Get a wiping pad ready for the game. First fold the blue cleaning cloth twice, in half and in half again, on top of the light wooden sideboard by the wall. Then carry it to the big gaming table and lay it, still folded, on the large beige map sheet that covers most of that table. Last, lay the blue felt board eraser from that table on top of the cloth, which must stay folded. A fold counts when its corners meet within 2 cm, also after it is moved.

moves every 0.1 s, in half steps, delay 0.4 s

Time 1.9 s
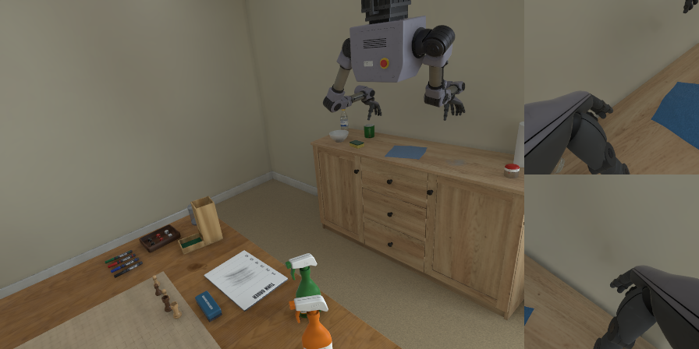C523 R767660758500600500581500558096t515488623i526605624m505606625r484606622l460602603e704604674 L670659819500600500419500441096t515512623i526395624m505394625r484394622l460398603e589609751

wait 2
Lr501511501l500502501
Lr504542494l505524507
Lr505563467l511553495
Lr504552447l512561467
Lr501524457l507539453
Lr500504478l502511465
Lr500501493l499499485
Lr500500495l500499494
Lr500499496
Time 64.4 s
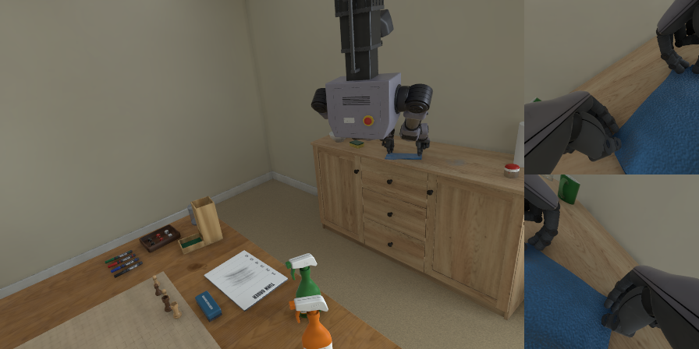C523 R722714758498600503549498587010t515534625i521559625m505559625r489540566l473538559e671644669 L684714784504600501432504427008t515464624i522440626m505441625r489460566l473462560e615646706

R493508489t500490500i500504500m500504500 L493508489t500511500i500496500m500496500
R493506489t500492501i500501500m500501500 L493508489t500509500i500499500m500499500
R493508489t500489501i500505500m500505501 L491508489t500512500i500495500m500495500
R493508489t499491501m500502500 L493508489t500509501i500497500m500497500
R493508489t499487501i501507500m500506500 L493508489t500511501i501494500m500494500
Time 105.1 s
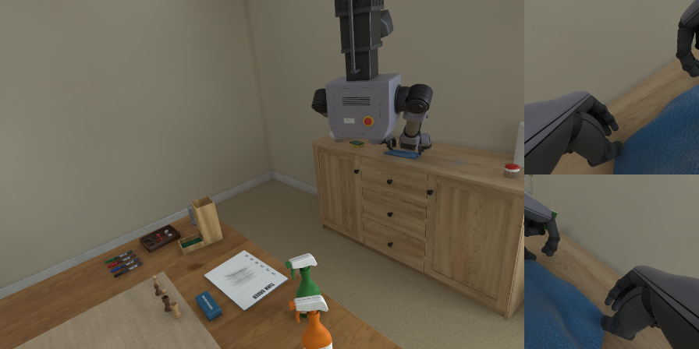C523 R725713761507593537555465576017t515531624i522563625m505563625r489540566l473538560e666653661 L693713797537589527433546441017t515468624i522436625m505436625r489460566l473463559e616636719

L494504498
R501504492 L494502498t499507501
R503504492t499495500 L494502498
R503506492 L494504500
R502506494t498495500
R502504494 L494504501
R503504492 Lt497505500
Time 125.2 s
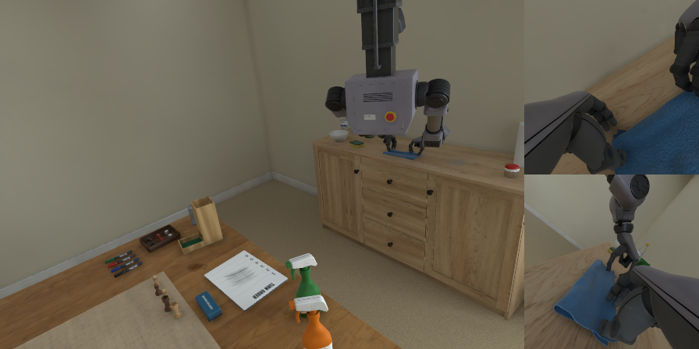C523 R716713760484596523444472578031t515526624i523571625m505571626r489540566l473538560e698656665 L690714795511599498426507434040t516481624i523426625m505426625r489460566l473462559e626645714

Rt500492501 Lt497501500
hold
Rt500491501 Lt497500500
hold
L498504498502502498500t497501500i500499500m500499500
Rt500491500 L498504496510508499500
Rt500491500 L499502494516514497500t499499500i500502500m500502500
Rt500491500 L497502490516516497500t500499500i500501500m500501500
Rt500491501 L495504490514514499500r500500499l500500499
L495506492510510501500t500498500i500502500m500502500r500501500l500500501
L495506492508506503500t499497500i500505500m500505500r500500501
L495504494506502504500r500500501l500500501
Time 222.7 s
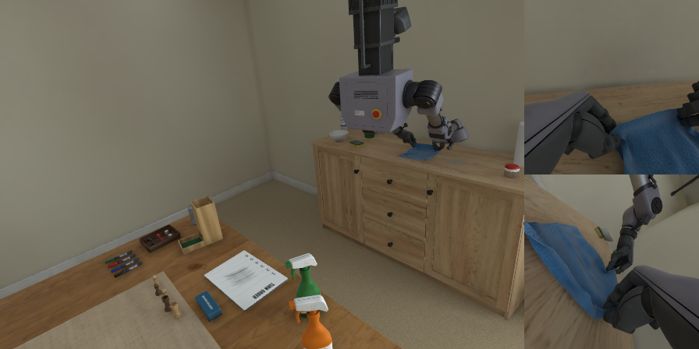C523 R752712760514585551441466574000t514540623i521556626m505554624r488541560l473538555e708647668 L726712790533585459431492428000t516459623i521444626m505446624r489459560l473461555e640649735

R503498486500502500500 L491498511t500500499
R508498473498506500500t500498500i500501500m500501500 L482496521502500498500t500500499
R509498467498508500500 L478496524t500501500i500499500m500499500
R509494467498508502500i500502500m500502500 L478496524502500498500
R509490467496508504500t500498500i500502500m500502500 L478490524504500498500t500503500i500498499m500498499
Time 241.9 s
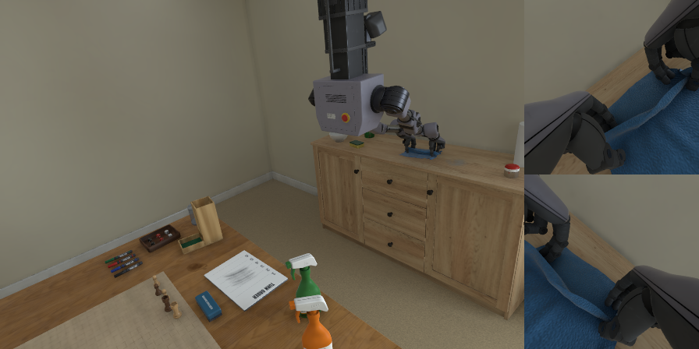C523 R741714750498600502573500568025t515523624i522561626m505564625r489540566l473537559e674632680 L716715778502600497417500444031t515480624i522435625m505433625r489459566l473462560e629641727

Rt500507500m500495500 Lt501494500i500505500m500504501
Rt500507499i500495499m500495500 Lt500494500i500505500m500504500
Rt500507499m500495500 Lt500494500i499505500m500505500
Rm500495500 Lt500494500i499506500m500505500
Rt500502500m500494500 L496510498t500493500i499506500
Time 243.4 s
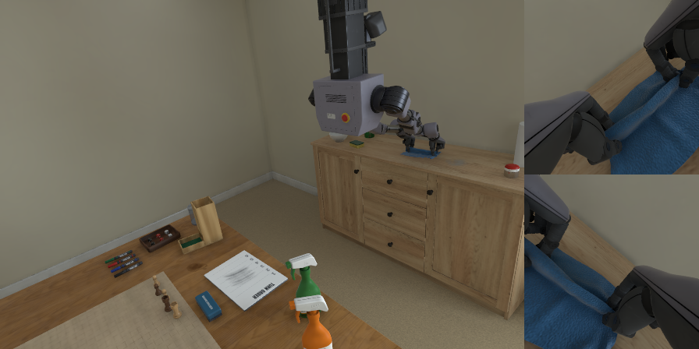C523 R741715750498600502573500568000t514536624i521549625m505547624r489540562l473537556e674632680 L716715778503600497417501444000t515466624i520452625m505452625r489459566l473462559e629641727

Rr500501498l500501498 Li499517492m500512494r500500497l500500498
Rr500501498l500501498 Lt504466484m500512493r500499497l500500498
Ll500499498
R499494494506500502500r500501499l500501499 L494496498496500498500r500499497l500499498
R499474494511500507500r500501499l500501499 L494476500491500493500r500499498l500499498
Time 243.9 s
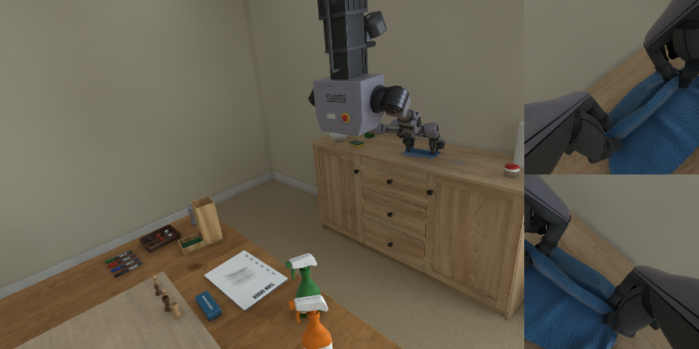C523 R741715750498600502573500568000t514536624i521549625m505548624r488541558l473538553e674632680 L716715778503600497417501444000t515465624i521452625m505453623r489459561l473462555e629641727

R502456496517500507500i499483492 L498456502489502485500r500499498l500499498
R512444505524498506500l500501499 L507444509490504479500r500499499
R519442508528496504500 L513440515492504475500l500499499
R523440512530496500500t505532485 L518440522494504471500l500499499
R525442514532496497500 L518442524495504467500
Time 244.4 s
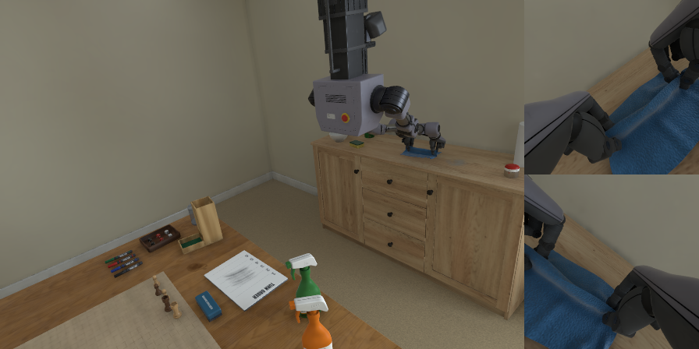C523 R741711750495600508573499568000t514536624i521549625m505548624r488543556l472539551e670639677 L715711778506600493417501444000t515465624i521451625m505454623r488458556l473461552e627643726

R525444514534496497500m500487492 L518442524495504465500
R510464501530496496500i499482492 L503464508497504468500
R489488483529496494500 L483490491499504468500
R463516467525496494500 L458518470498504472500i499518491
R447536456521496494500t505533485 L443536461500504478500
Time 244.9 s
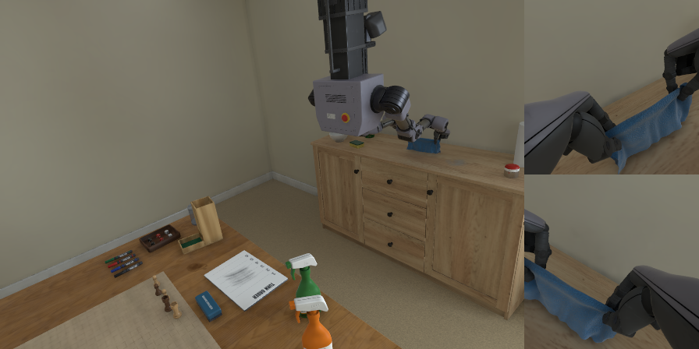C523 R746695754494594534571480568000t514537624i521549625m505548624r488543556l472540551e669645671 L720695782531594486418519446000t515465624i521451625m505454623r488457556l472460551e622648727

R444540453519496494500m500486492 L441540457499504482500
R446538453514496497500 L443536457497506484500
R448536454514496499500i499482491 L443534457495506486500
R446534455514496501500t505534484 L443534457495506488500
R447532456512496501500 L445534459495506488500
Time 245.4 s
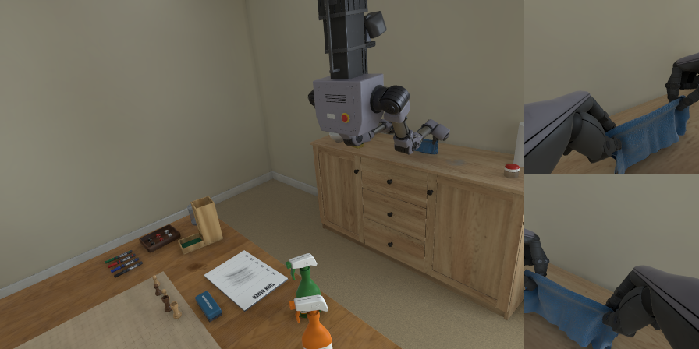C523 R739696748497584554566462564000t514537624i521548625m505548624r488543556l472540551e662657661 L712696777553584484423539449000t515464624i521451625m505454623r488457556l472460551e609659722

R451532460508496501500 L451532464497504490500
R455532464504498498500 L455530466499502494500
R459530466 L459530466500502496500
R462528469500500498500 L460530469
R466526473500500496500 L466528473
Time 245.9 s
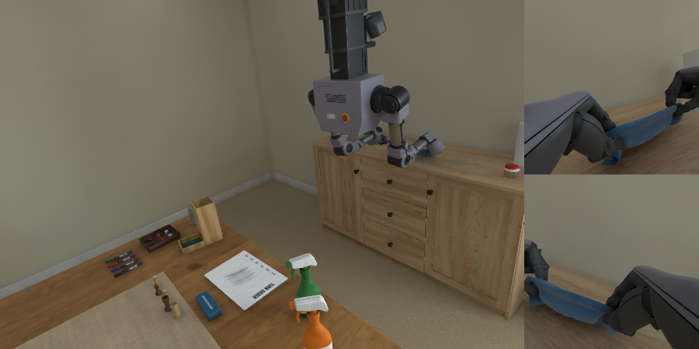C523 R725704736496577563564453561000t514537624i521549625m505548624r488543556l472540551e647668646 L698705765562576478426546451000t515464624i521451625m505454623r488457556l472460551e592669712

R477520482 L477520482
R491510491 L489508493
hold
hold
R500500500
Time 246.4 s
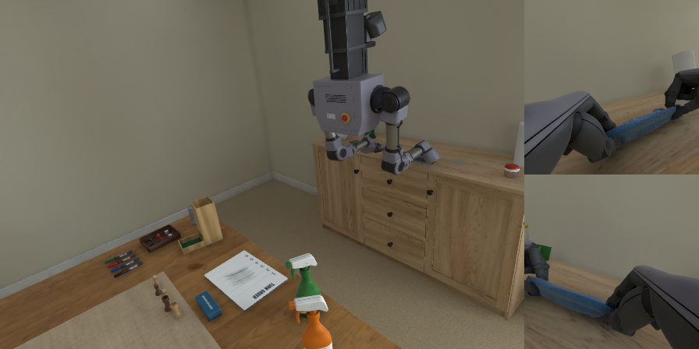C523 R715712728498576564563451561000t514537624i521549625m505548624r488543556l472540551e637671638 L688712757563574478427548452000t515464624i521451625m505454623r488457556l472460551e581672705

hold
Rt505530487i499484493m500489493r500500501l500500501 Lt504470487i499515493m500509494r500500501l500500501
Rt503514494i500500499m500501498r500499504l500499504 Lt502485494i500502498m500497499r500502504l500501504
Rt501495499i501513500m500515500r500498508l501497506 L500500500t500504499i501488501m500484501r500502508l501503506
Rt501488500i502518501m500515500r500499507l500499505 Lt500511500i502482500m500481501r500500507l500501505
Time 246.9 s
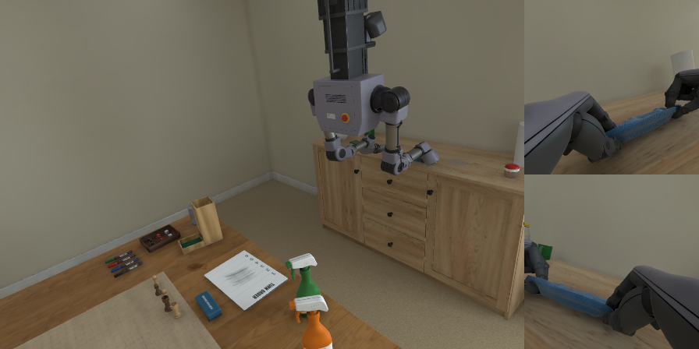C523 R714712727497576564563451561000t514537624i521549625m505548624r488543556l472540551e636672637 L687712757563574478427548452000t515464624i521451625m505454623r488457556l472460551e580672704

Rt501485501i502518499m500520501r500499506l500499505 Lt499515501i502482500m500480502r500501506l500501505
Rt500490501m500510501 Lt500510501i501490499m500490501
Ri500504499m500505501r500499502 Li500497500m500497501
hold
R496490496500500502500t500497500i500501500m500502500 L496490500t500504501i500498500m500498500
R495472490500500504500t500494500i500504500m500504500 L490472497498500500500t500507501i500496500m500496500
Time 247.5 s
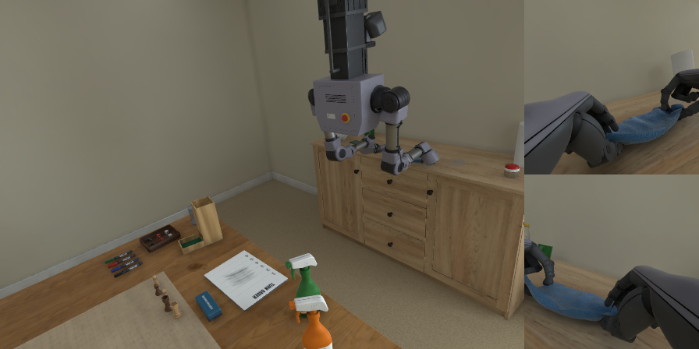C523 R714712727497576564563451561021t515528624i522565626m505564624r489541564l473538557e636672637 L687712757563574478427548452022t515471624i522434626m505435625r489459564l473462557e580672704

R499456484497500508500t500496500 L484456501496500502500t500504500i500497500m500497500
R506448478491500509500t500496500i500504500m500504500 L481448510495500510500t500504500i500496500m500496500
R516444475485500513500 L480444520494498520500m500498500
R524440472479502516500 L477438530492496525500t500501500
R531436466477502516500 L475436534492496529500
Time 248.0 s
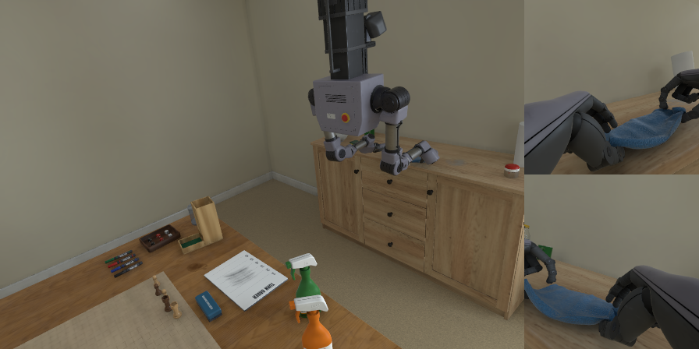C523 R714710726496576564563452561033t515523624i523570625m505571625r489540566l473538559e635672636 L686710757563574477427548452033t515477625i523429625m505429625r489460566l473462559e579672703

R531434464474504518500 L473434540493496532500
R529442468477504516500 L475442534494496530500
R524452476481502512500 L480452528494496526500
R515468483485500509500 L487468517497498518500
L495486508
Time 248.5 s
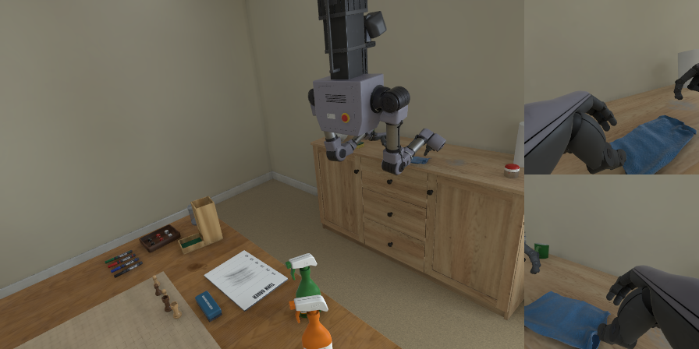C523 R718695718487584553569470566040t515519624i523574625m505575625r489540566l473538559e638672637 L679694762550583474421531448040t515481624i523426625m505426625r489460566l473462559e581672705

hold
hold
hold
hold
R508510503505490492500i500501500
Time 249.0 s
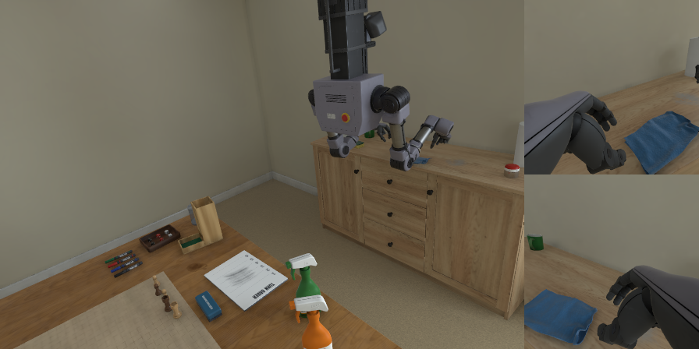C523 R723684712479589540572487568040t515519624i523574625m505575625r489540566l473538559e648670639 L674684768535589472418514444040t515481624i523425625m505426625r489460566l473462559e586670712

R514520505509480483500
R518524505512474479500i500499500m500499500
R517524507512474479500t500501500i500499500
R517526507512476479500t500503500
R518526505514476479500t500508499i500498500m500497499r500500498l500500498
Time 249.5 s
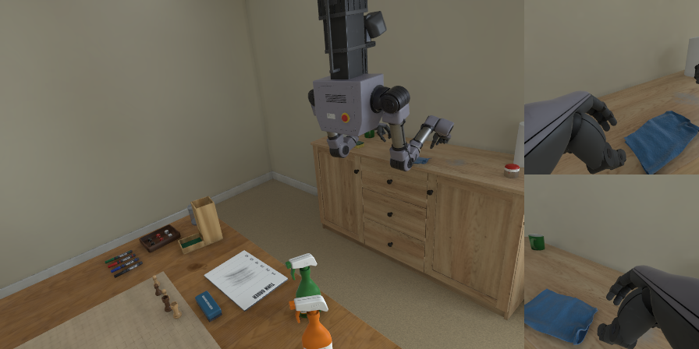C523 R723685713480589540570485570040t515519624i523574625m505575625r489540566l473538559e649670638 L674684768534590472418514445040t515481624i523425625m505426625r489460566l473462559e586670712

R518526505514476479500t500501500i500500501m500499500r500500501l500500501
R520524506512476481500t500503500i500498500m500498500r500500499l500500499
R520526506512474479500t500496501i500501500m500501501r500500501l500500501
R520524506512474479500i500500499
R518524505512476479500i500501500
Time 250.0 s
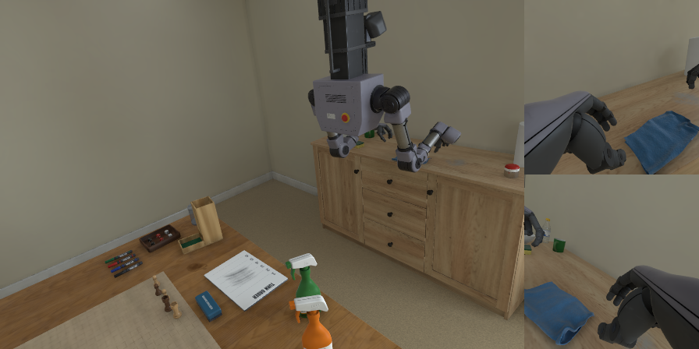C523 R728692715487588546547464581037t515522624i523573625m505573625r489540566l473538559e656670631 L674684768535589472418514445040t515481624i523425625m505426625r489460566l473462559e586670712

R518526505512476479500t500499500i500499500
R518526505512476481500
R520526506512474479500t500501500m500499500
R520524506512476479500
R516522505510478481500
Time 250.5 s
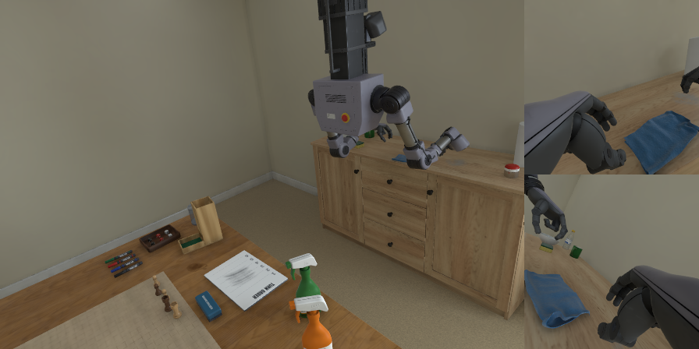C523 R733698717492584553519449584037t515521624i523573625m505573625r489540566l473538559e666666628 L674684768535589472418514445040t515481624i523425625m505426625r489460566l473462559e586670712

R510514503505486488500
hold
hold
R500500500500500500500
hold
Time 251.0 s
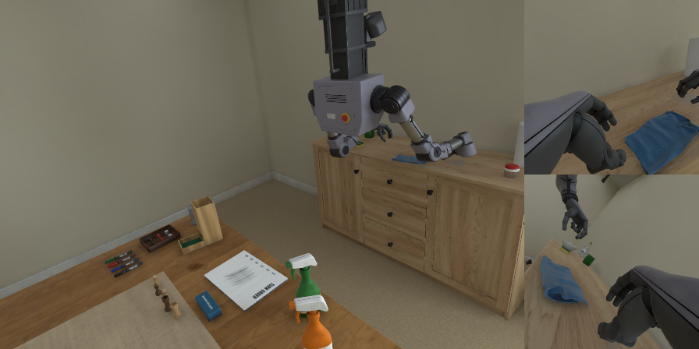C523 R738705718495579561491439579036t515521624i523572625m505572625r489540566l473538559e678659632 L674684768535589472418514445040t515481624i523425625m505426625r489460566l473462559e586670712

hold
R481504508502500500500t500498500i500502500m500502500
R462506519504502502500
R452510522506502504500t500495500i500505500m500505500
R452510522506502504500t500499500i500501500m500501500
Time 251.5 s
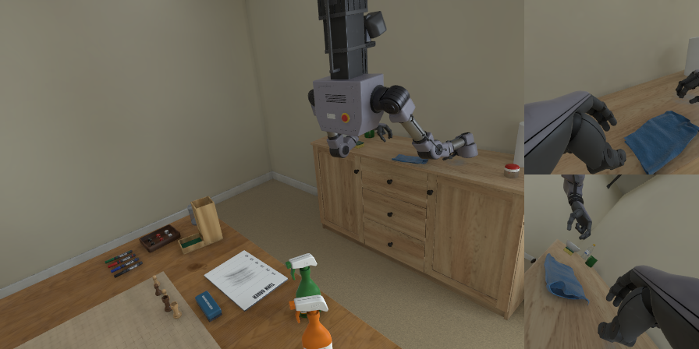C523 R739705719495579561488439578036t515522624i523572625m505572625r489540566l473538559e680658633 L674684768535589472418514445040t515481624i523425625m505426625r489460566l473462559e586670712

R454508522506502504500t500496500i500504500m500504500
R456508522506502504500t500496500i500503500m500504500
R470506524
R484504525i500502500
R492500527
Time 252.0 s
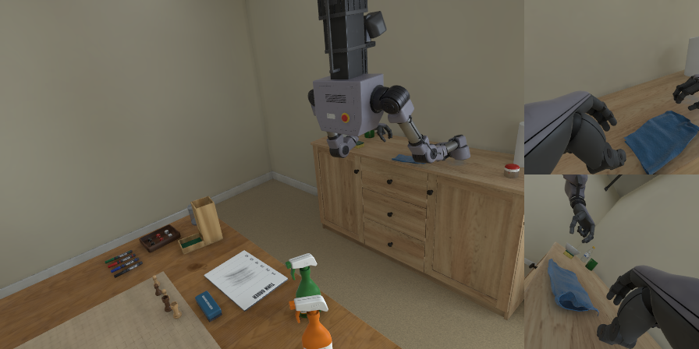C523 R730707723494577564490436576043t515518624i523576625m505576626r489540566l473538559e673662633 L674684768535589472418514445040t515481624i523425625m505426625r489460566l473462559e586670712

R492500525
R492500521
R494500520
R495500518
R495500518
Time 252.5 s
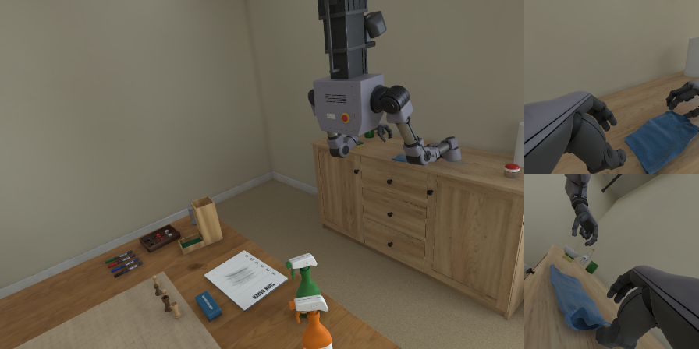C523 R723708730493575566492434575050t515514624i523579625m505580626r489540566l473538559e667664637 L674684768535589472418514445040t515481624i523425625m505426625r489460566l473462559e586670712

R493500517
R495498518
R497498512
hold
hold
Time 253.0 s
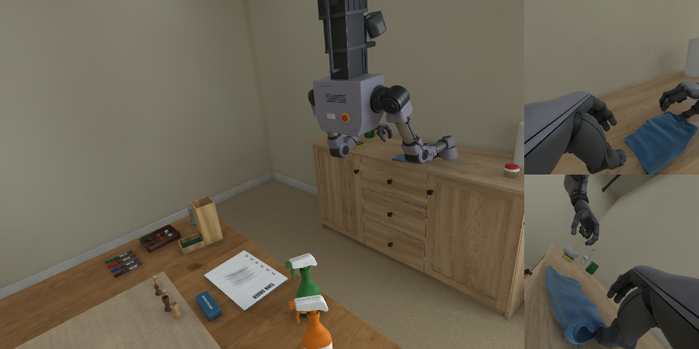C523 R721708735493575566492434575050t515514624i523579625m505580626r489540566l473538559e667664641 L674684768535589472418514445040t515481624i523425625m505426625r489460566l473462559e586670712

R501500490
R503500482
R506498480
R509496483
R513496483
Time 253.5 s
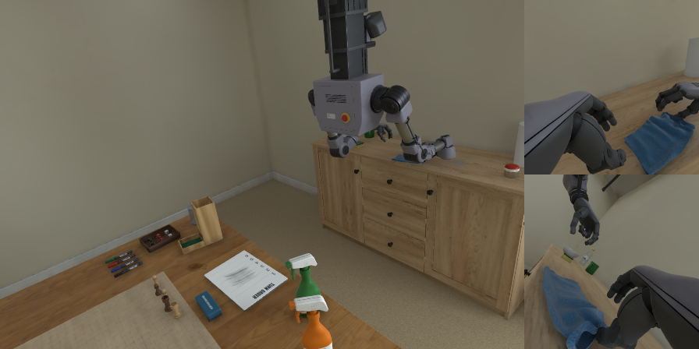C523 R720708737493575566492434575050t515514624i523579625m505580626r489540566l473538559e666663643 L674684768535589472418514445040t515481624i523425625m505426625r489460566l473462559e586670712

R515498483
R517496483
R517496485
R511498489
hold
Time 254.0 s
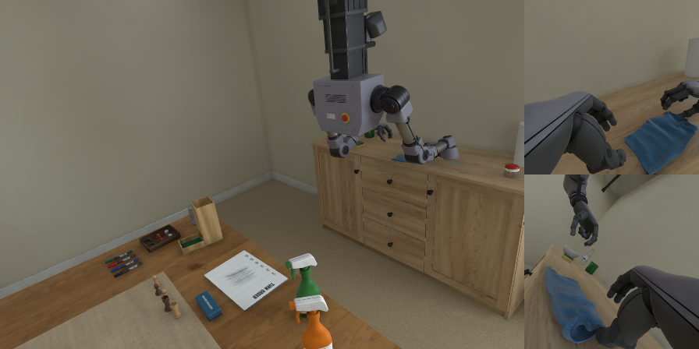C523 R722707733493575566492434575050t515514624i523579625m505580626r489540566l473538559e667664639 L674684768535589472418514445040t515481624i523425625m505426625r489460566l473462559e586670712

hold
hold
R501504508
R503510514502500500500
R503510516504500500500
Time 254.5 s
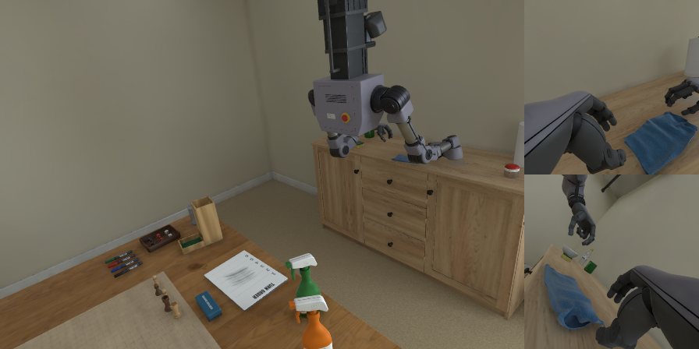C523 R725707729493575566492434575050t515514624i523579625m505580626r489540566l473538559e669663637 L674684768535589472418514445040t515481624i523425625m505426625r489460566l473462559e586670712

R501510516
R499508516502500500500
R497504518
R497502518
R497502516
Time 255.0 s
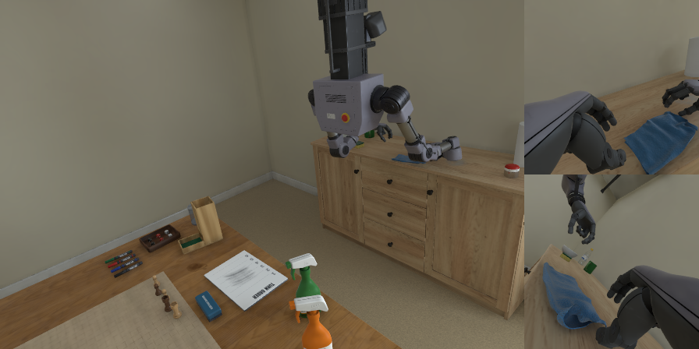C523 R725708732493574567492433574050t515514624i523579625m505580626r489540566l473538559e671662639 L674684768535589472418514445040t515481624i523425625m505426625r489460566l473462559e586670712

R497500510
hold
R498496504
R498492506
R498490506
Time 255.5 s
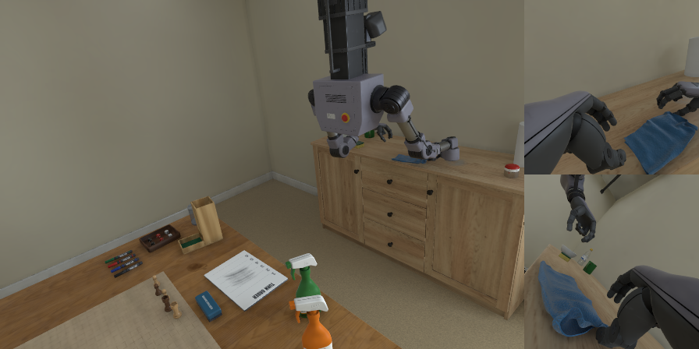C523 R725709736493573567492432573050t515515624i523579625m505580626r489540566l473538559e672660643 L674684768535589472418514445040t515481624i523425625m505426625r489460566l473462559e586670712

R498490506
R496488506
R493486507
R491486509
R491484509
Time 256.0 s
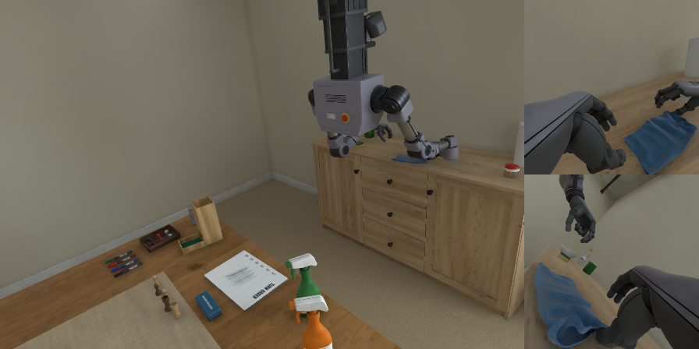C523 R724708738493573567492432573050t515515624i523579625m505580626r489540566l473538559e672660644 L674684768535589472418514445040t515481624i523425625m505426625r489460566l473462559e586670712

R491488509
R491492509
R491494509
R493494507
R496496504
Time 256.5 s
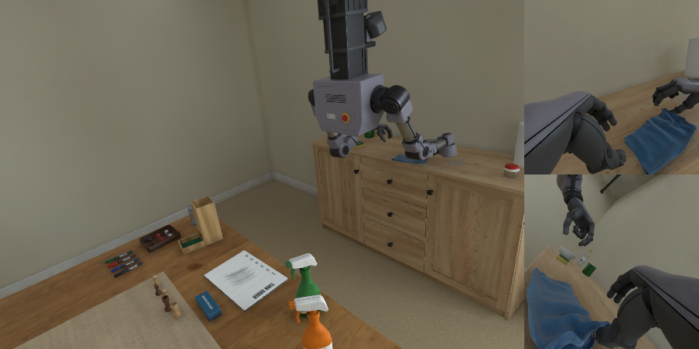C523 R722704740493574567492432573050t515515624i523579625m505580626r489540566l473538559e669661645 L674684768535589472418514445040t515481624i523425625m505426625r489460566l473462559e586670712

hold
hold
hold
R494504501
R490508503
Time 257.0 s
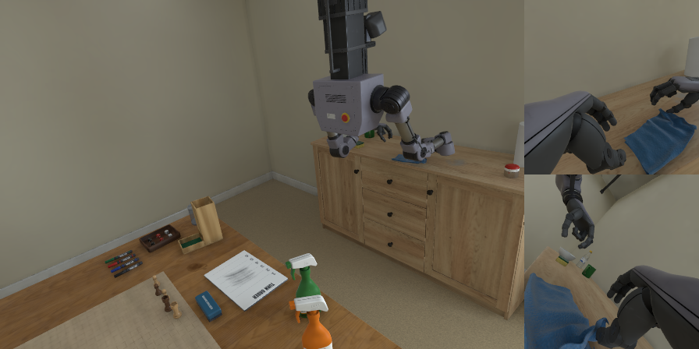C523 R721703742493574567492432573050t515515624i523579625m505580626r489540566l473538559e667662646 L674684768535589472418514445040t515481624i523425625m505426625r489460566l473462559e586670712

R488510505
R490510503502500500500
R494514503
R496516502
R498516504
R498516504
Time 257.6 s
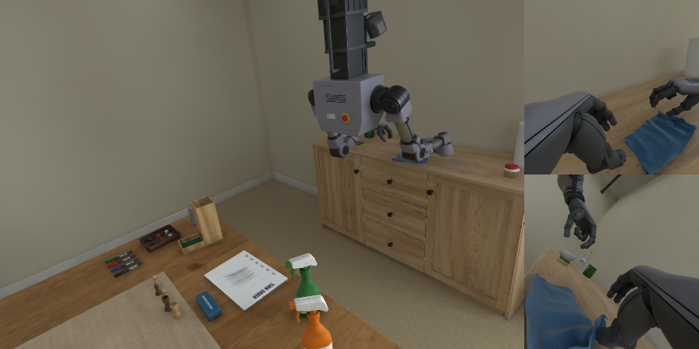C523 R719704743493574567492432573050t515515624i523579625m505580626r489540566l473538559e665662646 L674684768535589472418514445040t515481624i523425625m505426625r489460566l473462559e586670712

R498510502
R500504500
R508502499496500500500
R516500499492500499500
R520500502490500497500
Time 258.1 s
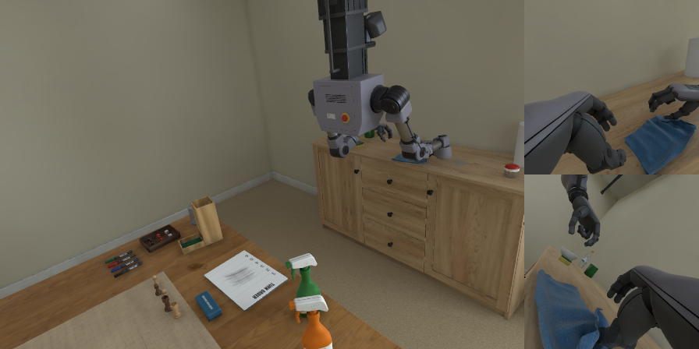C523 R717708743493573568492431572050t515515624i523579625m505580626r489540566l473538559e666662647 L674684768535589472418514445040t515481624i523425625m505426625r489460566l473462559e586670712

R520500502490500497500
R518502499
R516502497
R516502497
R514502497
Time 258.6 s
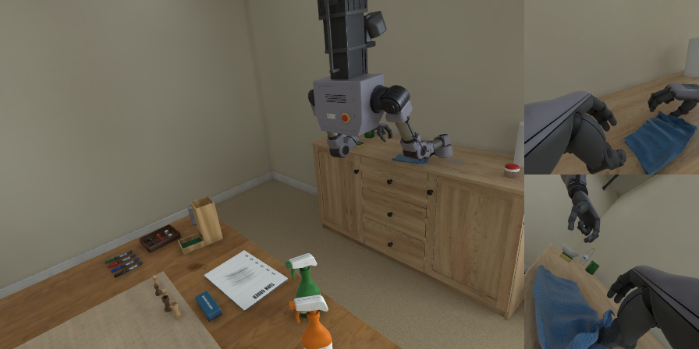C523 R720709743494576565492435575050t515514624i523579625m505580626r489540566l473538559e668660648 L674684768535589472418514445040t515481624i523425625m505426625r489460566l473462559e586670712

R516502497
R518500496
R520500496
R521500494
R517500487
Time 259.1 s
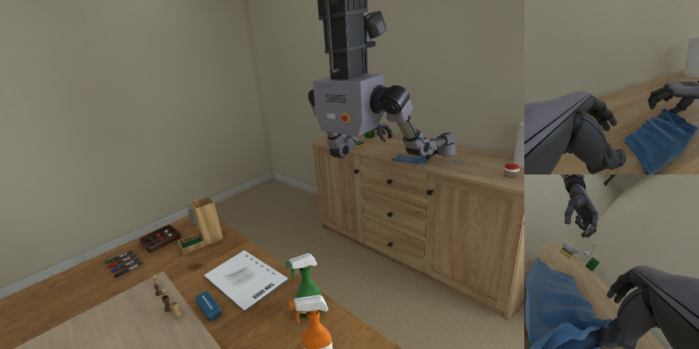C523 R724709743494578563492437577050t515514624i523579625m505580626r489540566l473538559e672657650 L674684768535589472418514445040t515481624i523425625m505426625r489460566l473462559e586670712

R514498479
R510496473
R510496471
R511492469
R511490465 L500500500
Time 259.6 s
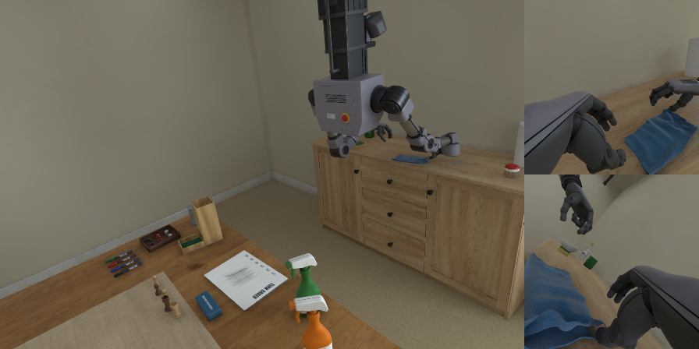C523 R730709741494578563492437577050t515514624i523579625m505580626r489540566l473538559e678654650 L674684768535589472418514445040t515481624i523425625m505426625r489460566l473462559e586670712

R511490461
R509490463
R506494476
hold
hold
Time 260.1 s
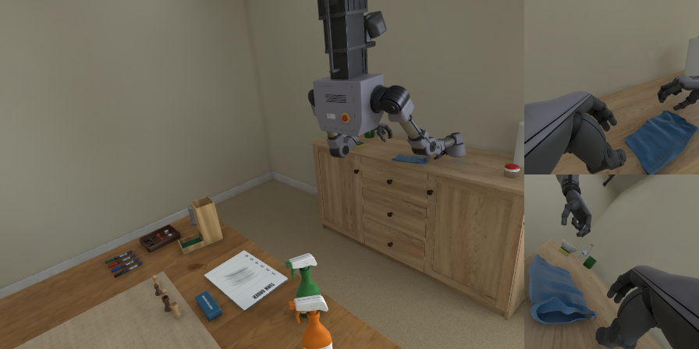C523 R733707733494578563492437577050t515514624i523579625m505580626r489540566l473538559e677657643 L674684768535589472418514445040t515481624i523425625m505426625r489460566l473462559e586670712

hold
hold
R488494505490490499500t500502500m500499500
R475488510480482496500r500500499
R471484514476480494500i500499500m500498500r500500501
